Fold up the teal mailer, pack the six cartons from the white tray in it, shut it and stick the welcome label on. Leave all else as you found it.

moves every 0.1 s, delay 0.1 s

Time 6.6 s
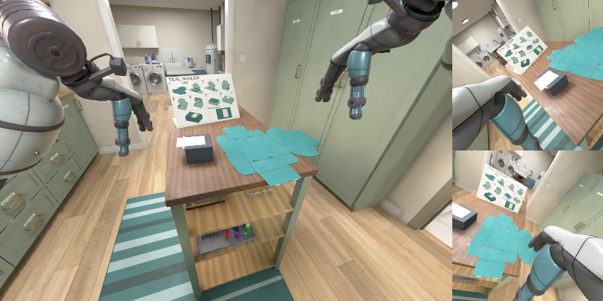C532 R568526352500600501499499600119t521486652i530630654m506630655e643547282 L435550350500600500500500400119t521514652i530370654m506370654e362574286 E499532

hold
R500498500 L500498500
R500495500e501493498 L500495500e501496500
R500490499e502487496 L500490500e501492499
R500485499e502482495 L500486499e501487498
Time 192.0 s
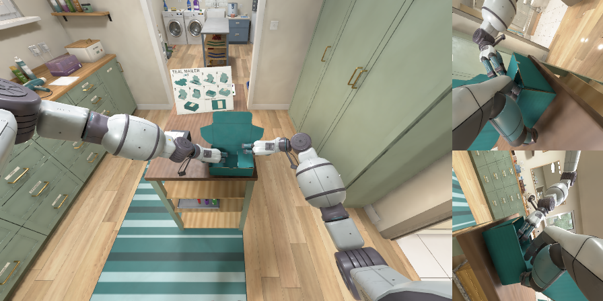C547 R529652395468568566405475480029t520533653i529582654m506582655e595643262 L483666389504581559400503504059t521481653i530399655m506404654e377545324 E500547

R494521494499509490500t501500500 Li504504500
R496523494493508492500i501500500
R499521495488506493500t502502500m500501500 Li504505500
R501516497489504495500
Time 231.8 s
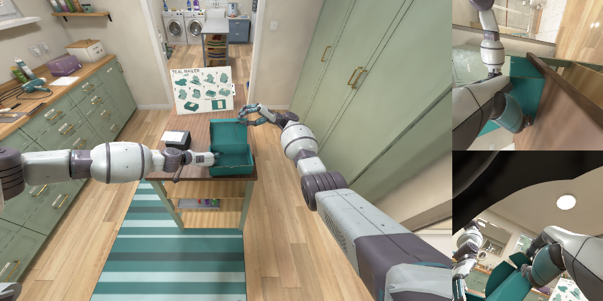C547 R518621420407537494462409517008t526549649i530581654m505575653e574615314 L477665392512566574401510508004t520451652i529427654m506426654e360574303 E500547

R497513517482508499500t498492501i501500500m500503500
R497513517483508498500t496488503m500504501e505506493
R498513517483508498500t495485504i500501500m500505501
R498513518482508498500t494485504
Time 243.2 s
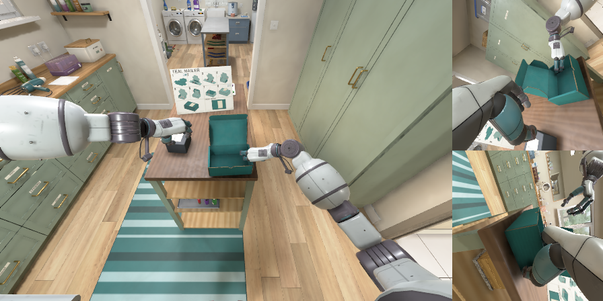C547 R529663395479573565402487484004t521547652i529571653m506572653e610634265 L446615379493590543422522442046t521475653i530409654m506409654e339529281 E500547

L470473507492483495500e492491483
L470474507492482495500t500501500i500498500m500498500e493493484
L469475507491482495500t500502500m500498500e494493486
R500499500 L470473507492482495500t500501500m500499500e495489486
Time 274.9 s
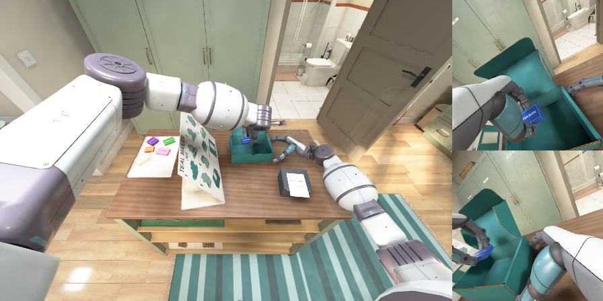C547 R562662404412547502503500600119t521480648i530636649m506637651e619628264 L531643404500600503518502402035t521470653i530414654m506414654e433543343 E500547

Ri500501500
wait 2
R502500502500499499500t500496498i500503498m500504498 L487517496500495500500
R503500504500497499500t500498499i500501499m500502499 L477535492500491500500e492520498
R502501506500496499500t500495497i500504497m500504497 L479548493500492500500e497528498
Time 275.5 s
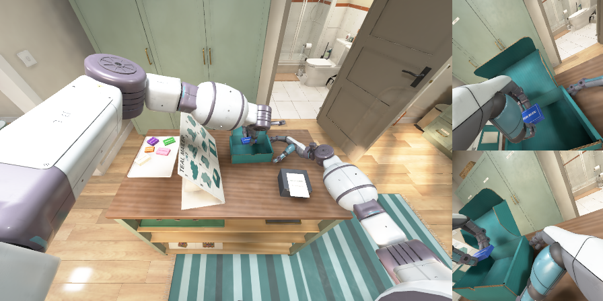C547 R563662405412547502502500600119t521478647i530638649m506639650e619627266 L527647403500600502522502403035t521470653i530414654m506414654e431547343 E500547

R501500507500495498500t500498499i500501500m500500499 L490545498e505527498
R503500506500495498500t498497497i500504497m500504497 L498537500e507523498
R504499505500496498500t503494496i500506495m500506495 L500526500e506516498
Rt499491495i500510492m500510493 L500513500
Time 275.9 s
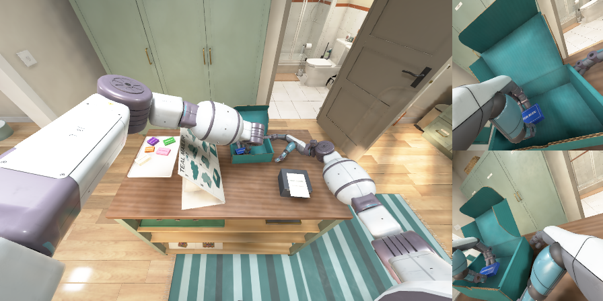C547 R564662407413549496495500600119t520474645i530641647m506642647e618626271 L524664402500600502527502404035t521470653i530414654m506414654e434556341 E500547

R500499501t499489492i500512491m500511491 L500504499
Rt499493493
hold
Rt501499498 Lt501492498i500505499m500503499
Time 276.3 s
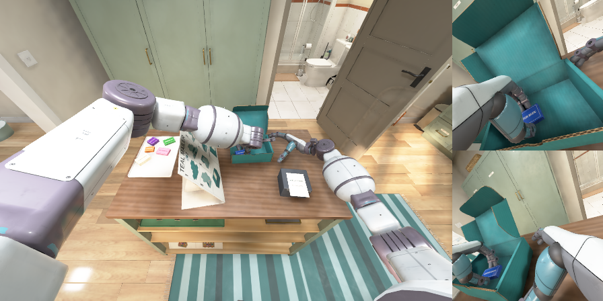C547 R564662408414550495494500600119t521462636i530653637m506654638e618625272 L524666402500600503527502404035t521469653i530414654m506414654e434557342 E500547

Lt500497500i500502500m500501500
L500501500t500501500i500499500m500499500
hold
Lt500501500i500499500m500499500
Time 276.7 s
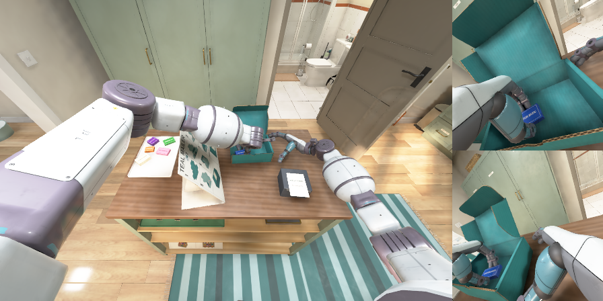C547 R564662408414550495494500600119t521462635i530654637m506654637e618625272 L524666402500600502527502404037t521470653i530412654m506412654e434557342 E500547

Lt500502500m500499500
Lt500504500i500498500m500497500
Lt500506500i500496500m500496500
Lt500507500
Li500499500m500499500
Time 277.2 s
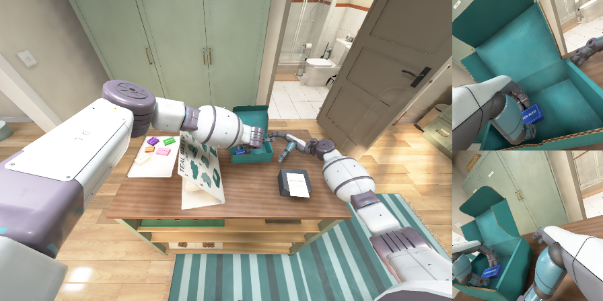C547 R564662408414550495494500600119t521462635i530654637m506654637e618625272 L524666402500600502527502404044t521473653i530409654m506408655e434557342 E500547

L500499499t500505501i500502500
L500492499
L500482500
R500499500500499500500 L500469500t500499500i500499500e494480502
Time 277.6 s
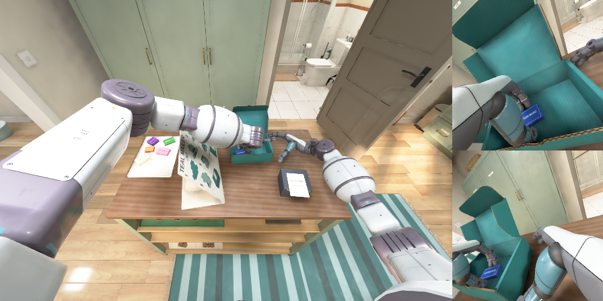C547 R564662407414550495494500600119t521462635i530654637m506654637e618625272 L524663402500600503527503404048t521478653i530410654m506408655e433555342 E500547

L500461499e493473502
L499453494t501498500e489469501
L497448489i500499500e485467500
L494448482499500500500e481466498
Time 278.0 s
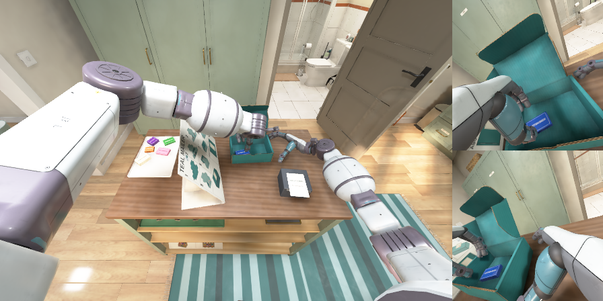C547 R564662407414550494493500600119t521462635i530654637m506654637e618625272 L523644399500600503527503404047t521476653i530409654m506408655e428543342 E500547

L490451476e478468496
L484452475e474468494
R498501500 L478453479e471468492
R491502499 L473454485e468469490
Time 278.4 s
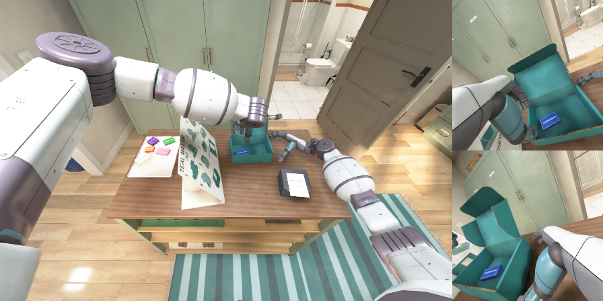C547 R564662407414550494493500600119t521462635i530654637m506654637e617625272 L517624390500600503527503404047t521476653i530409654m506408655e417529340 E500547

R483502499 L470454491499499500500e467470487
R478502499 L466455496499498500500e465472485
R479501499t500501502i500497502m500499501 L463456498499498500500t500501500i500499500m500499500e464475483
R487501498t500502501i500498501m500499500 L459460500498497500500e462478481
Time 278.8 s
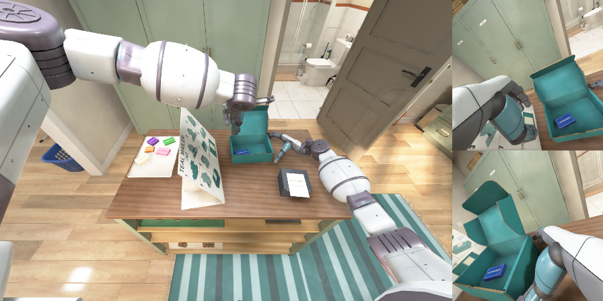C547 R557662407414550494493500600119t521462635i530654637m506654637e616626272 L505607388500600504528503404047t521476653i530409654m506408655e406520335 E500547

Rt500504503i500496502m500499501 L456463501499497501500i500499500e462480478
R500498501t500504502m500499500 L454467501499497501500m500499500e461483476
Rt500504503i500497502m500499501 L452471500499497500500e460486475
R500501500t500503502 L449476501499497500500e459491474
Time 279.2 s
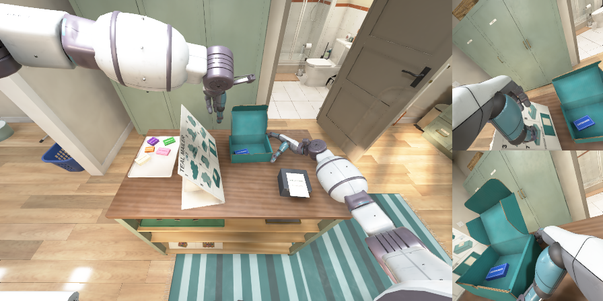C547 R555663407414550494493500600119t521466639i530650639m506653638e615627272 L484591388500600503533502406049t521477653i530408654m506407655e385511324 E500547

R500499500 L447479502500497500500t500501500i500499500m500499500e460494472
Rt500503502i500498501m500498500 L446481504500497501500e462496470
Rt500504503i500497502m500498501 L445486505499497501500e464499470
R500501499t500504503m500498501 L444493507499496500500e465503471
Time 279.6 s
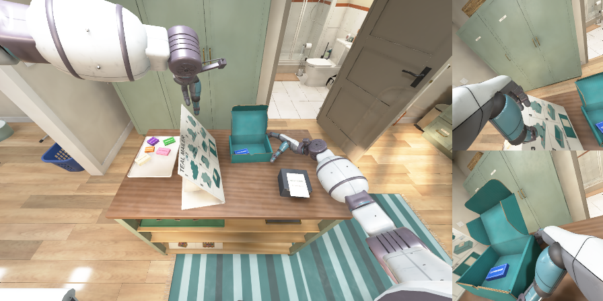C547 R555662407414550494493500600119t521470641i530647641m506651638e616627272 L462584390500600502537502407050t521477653i530407654m505406655e369509312 E500547

R500500500t500503502i500497501 L444497509500496500500t500501500i500499500m500499500e467506472
Rt500502501i500497501m500498501 L445502512500497500500e472509475
R500498501t500502501i500497501m500498501 L446506514500497501500t500501500i500499500e475510477
R501499500t500503502i500498502m500498502 L448514517500497501500t500501500i500499500e480513482
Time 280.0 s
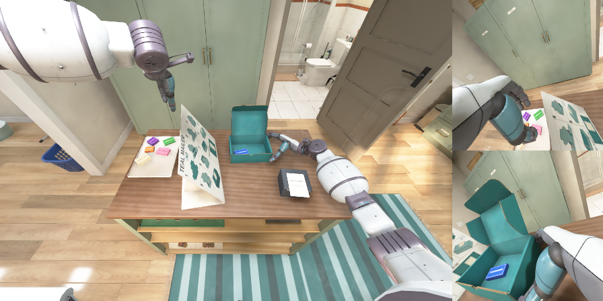C547 R555662407414550494493500600119t521473644i530644642m506649640e616627272 L439584395500600502541502409052t521478653i530406654m505405655e357512301 E500547

Ri500498502m500498502 L451520519500496500500e484515486
Rt500503501i500497502m500498502 L454524521501496500500e488515489
Rt500503501i500496502m500497502 L457527523501497500500e492514493
R500500500t500504501 L461534523500497500500e496516499
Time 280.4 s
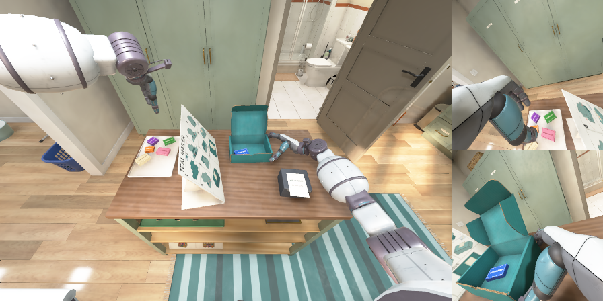C547 R555662407414550494493500600119t521476645i530643643m506647642e616627272 L420593404500600502546502411053t521479653i530405654m505405655e351519297 E500547

Ri500496503m500498502 L465538524500497500500e499517504
Rt501504502m500498502 L469542525501497501500e502518507
Rt501504502i500495503 L473543525e505518510
Rt501505502m500498502 L478546523501498500500e507519512
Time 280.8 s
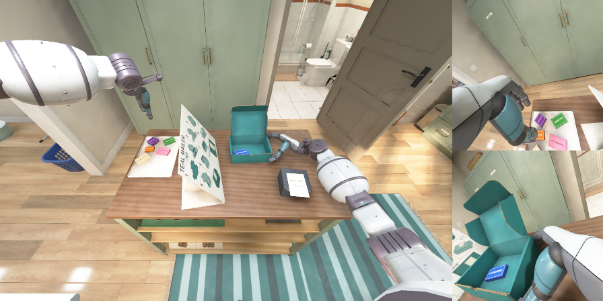C547 R555661407414550494493500600119t521476645i530643645m506644644e616627272 L406610414499600501549502413053t521479653i530405654m505405655e352526299 E500547

Rt501506502i499494503m500498501 L482549522501498500500e510521515
Rm500498501 L487551521e512523517
Rt500506502m500498501 L492551520e514523518
Ri500494503 L499555516501499500500e516525519
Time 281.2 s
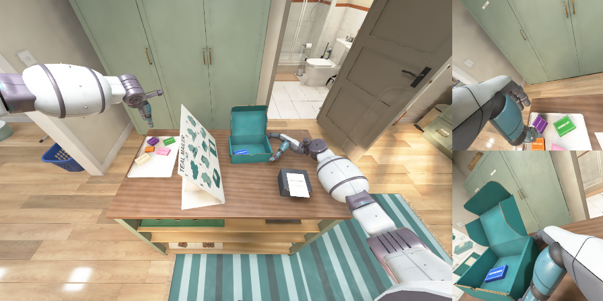C547 R555661407414550494493500600119t521477645i529642645m506642646e616627272 L400630423499600501550501414053t521479653i530405654m505405655e357534306 E500547

Rt500507503 L504554513e518527518
R500500500 L509548509e517525516
L512539505e515520513
Rt502508503m500499501 L509525501
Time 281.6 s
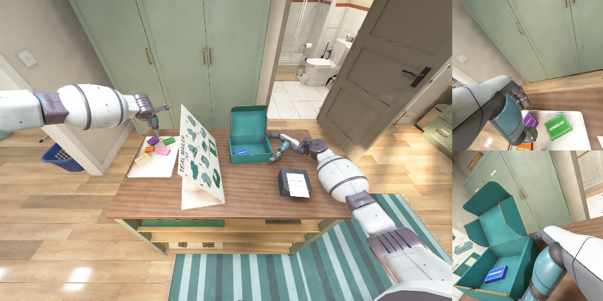C547 R555662407414550494493500600119t521477646i530642646m506641646e616627272 L402651427500600501551501414053t521479653i530405654m505405655e364544312 E500547

L505509501
hold
L501501499
hold
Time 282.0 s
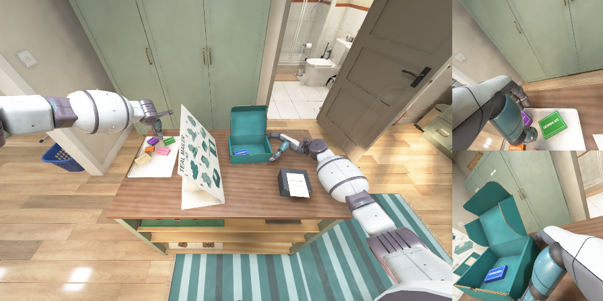C547 R555662407414550494493500600119t522477646i530642646m506641647e616627272 L404653427500600502551502414053t521479653i530405654m505405655e365546313 E500547

Rt500509503i499494503m500498500
hold
R500499500
hold
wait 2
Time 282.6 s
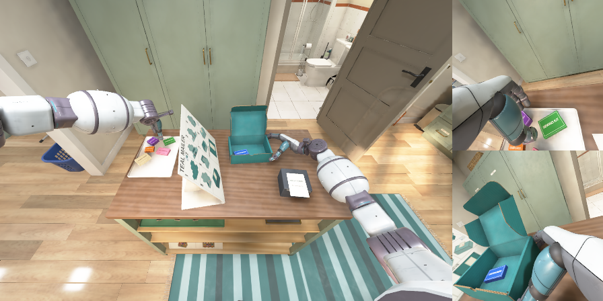C547 R555661407414550494493500600119t521477646i530643646m506640647e616627272 L404653427500600502551502414053t521479653i530405654m505405655e365546313 E500547

L511510499
L522520499
R500501500 L525527498500500501500
L518524500e513511510
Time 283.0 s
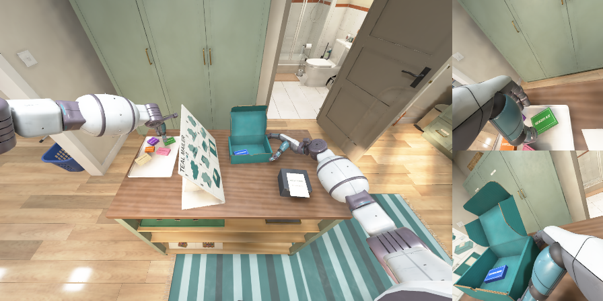C547 R555661407414550494493500600119t521477646i530643646m506640647e616627272 L410660426499600502551502414053t521479653i530405654m505405655e369550316 E500547

L510520500e510509507
L503516500e506508503
Ri500495502m500498501 L500508500e502505501
Le501502500
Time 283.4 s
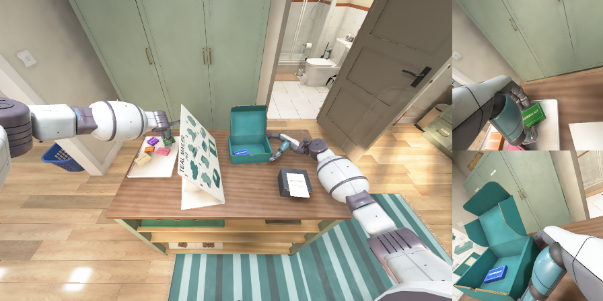C547 R555661407414550494493500600119t521477646i530643646m506640647e616626272 L413666426499600502551502414053t521479653i530405654m505405655e372553318 E500547

hold
L500501500
hold
Lt500498500i500501500m500502500
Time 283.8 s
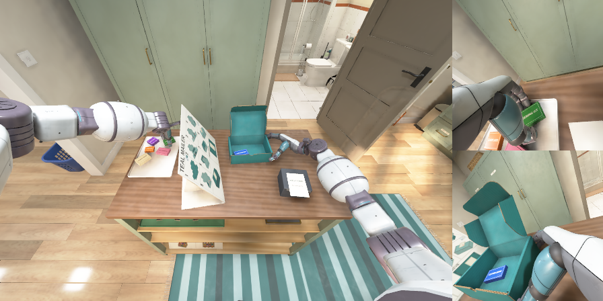C547 R555661407414550494493500600119t521478646i530643645m506641647e616627272 L413666426499600502551502414053t521478653i530405654m505405655e372553318 E500547

Lt500496500i500505500m500504500
Lt501496500i500502500m500502500
L499501501t501492499i499504499m500502499
Lt501487498i499506499m500504499
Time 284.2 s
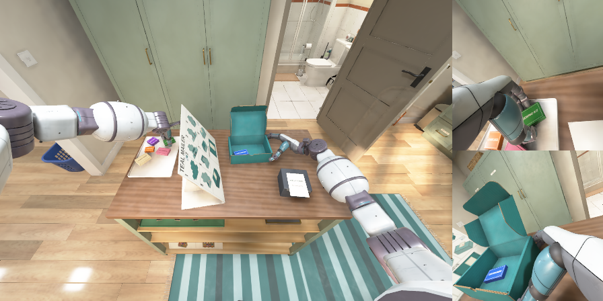C547 R555661407414550494493500600119t521478646i530643645m506641647e616627272 L413666426499600502551502414046t521475653i530409654m506408654e372553318 E500547

Lt501488498i500507499
Lm500504500
Lt501491499i500506500
Li500506499m500504499
L499500501t500490498i500507499
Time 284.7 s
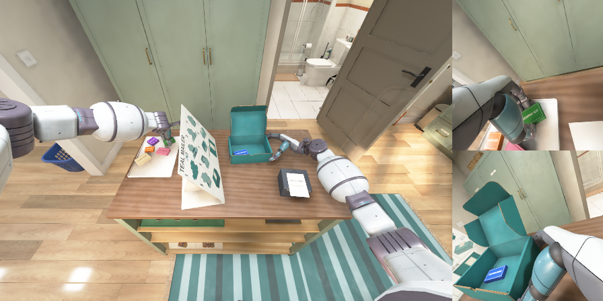C547 R555661407414550494493500600119t521478646i530643645m506641647e616627272 L413666427499600502551502414039t522471653i530411654m505411654e372553318 E500547

Lt500489498m500505499
hold
hold
L500495500
L498488500
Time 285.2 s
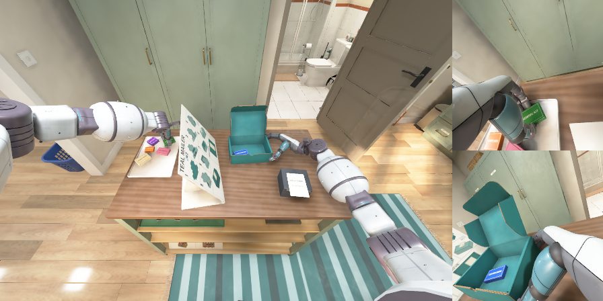C547 R555661407414550494493500600119t521478646i530643645m506641647e616627272 L413666427499600502551502414039t521471653i530412654m505411654e372553318 E500547

L495478500
L491470499e488482492
L485461497e483476488
L480453496e479473484
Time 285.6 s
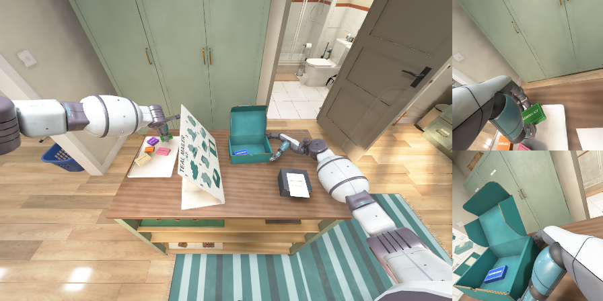C547 R555661407414550494493500600119t521478646i530643645m506641647e616627271 L409654426499600503551503414039t521471653i530412654m505411654e367546315 E500547

L479449493e477473480
L481449491499501499500e478474478
L487448488e479475478
L494448485499502500500e481476478
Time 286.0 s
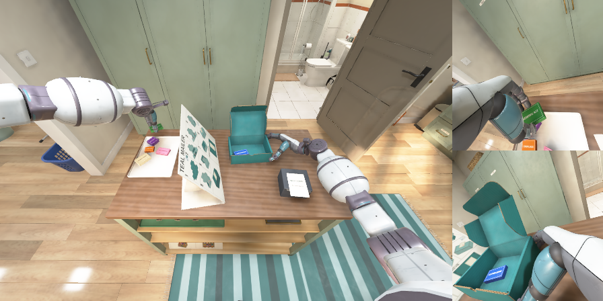C547 R555661407414550494493500600119t521478646i530643646m506641647e616626272 L401632423499600503551503414039t521471653i530412654m505411654e357535306 E500547

L502450482499502500500e484478480
L508448481500502500500e486478481
L516451479499502500500e490479484
L522456477499502500500e493482488
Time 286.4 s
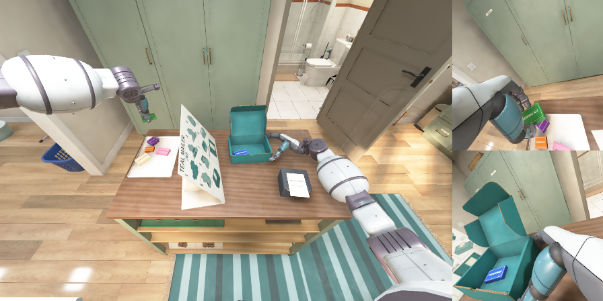C547 R555662407414550494493500600119t521478646i530643645m506641647e616627272 L404611415499600503548503412039t521471653i530412654m505411654e351527298 E500547

Rt500508503m500497501 L527456477499502500500e496482491
L531461477499502500500e499483495
L537465478499503500500e503484500
L542468478499503500500e506484504
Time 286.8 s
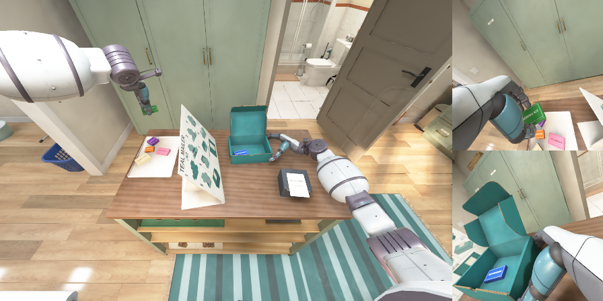C547 R555661407414550494493500600119t521477646i530643646m506640647e616627272 L416594405499600504545504411039t521471653i530412654m505411654e350520295 E500547

L546473479499503500500e511484509
L548478480499503500500e514485513
L550482482499503500500t502489498e518486517
L553488484499503500500e522487521
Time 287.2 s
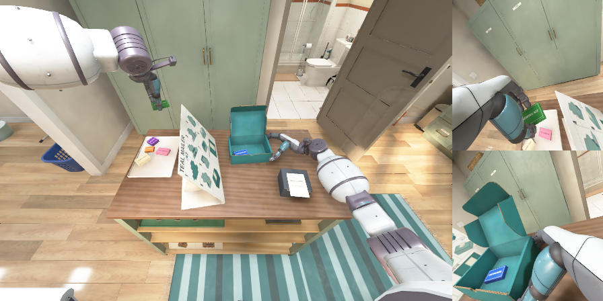C547 R555661407414550494493500600119t521477646i530643646m506641647e616627272 L435585396499600503541503409039t521471653i530412654m505411654e355513299 E500547

L555492487499503500500e526488524
L555497489499503500500e529490526
L555504491e532494528
L555507493499502500500e534495529
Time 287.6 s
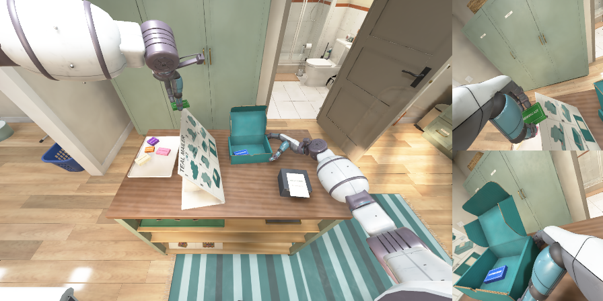C547 R555662407414550494493500600119t521477646i530643646m506641647e616627272 L457583391499600503538503408039t522471653i530412654m505411654e366510310 E500547

L555511496500503500500e537499530
Rt502509503 L553517497500503500500e538502529
L552520498500503499500e539505528
L551520499500503499500e539506526
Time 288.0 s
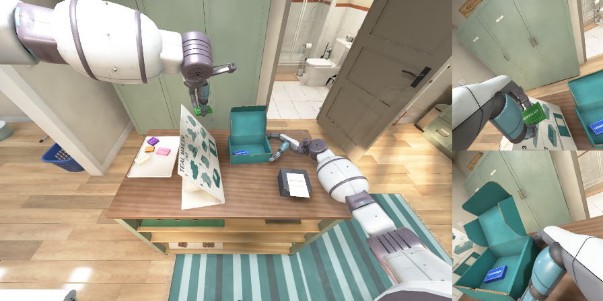C547 R555661407414550494493500600119t522478646i530643646m506641647e616627272 L480589389499600502534503406039t522471653i530412654m505411654e383509322 E500547

L550525499500503500500e541511526
L549526499e542513525
L548528499500502500500t500489498m501504499e542515522
L547531499500502499500e542517521
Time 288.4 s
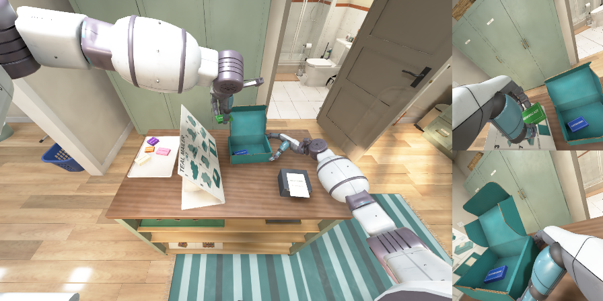C547 R555662407414550494493500600119t522478646i530643646m506641647e616627272 L500600388499600502531502405039t522471653i530412654m506411654e401515332 E500547

L546531501501502499500e542518518
L544534502501502500500e543521517
L543535503e542523514
Rt499508503 L541536505500501500500e542525512
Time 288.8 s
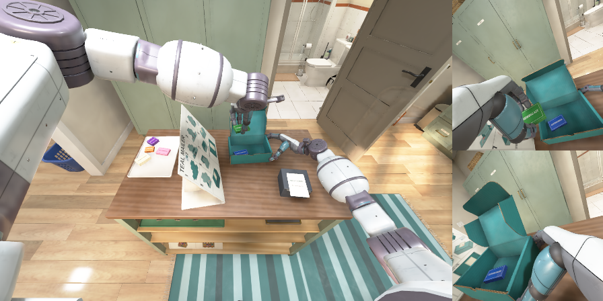C547 R555661407414550494493500600119t522478646i530643646m506641648e616627272 L517612389499600502529502404039t522471653i530412654m506411654e414521338 E500547

L538538509e540527510
L535540513e539529508
L531542517e537531506
L527542521e534530504
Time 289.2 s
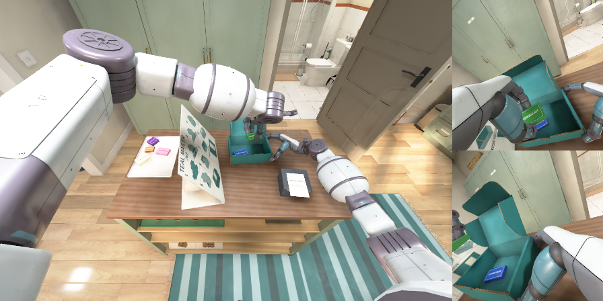C547 R555661407414550494493500600119t521478646i530643646m506641648e616627272 L533628392499600501528501404039t522471653i530412654m506411654e432532342 E500547

L519538524e527528502
L512531523e520524500
L505517515e510513499
hold
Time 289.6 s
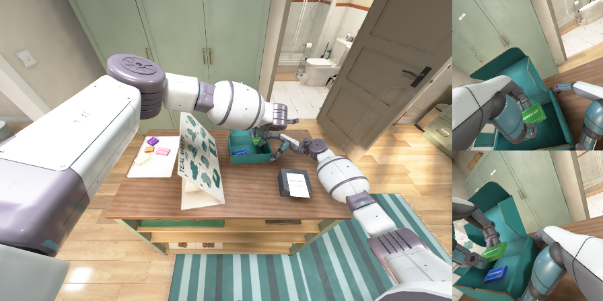C547 R555661407414550494493500600119t521478646i530643646m506641648e616626271 L541643401499600501528501404039t522471653i530412654m506411654e446544343 E500547

hold
hold
L499501500501500500500
L500501501
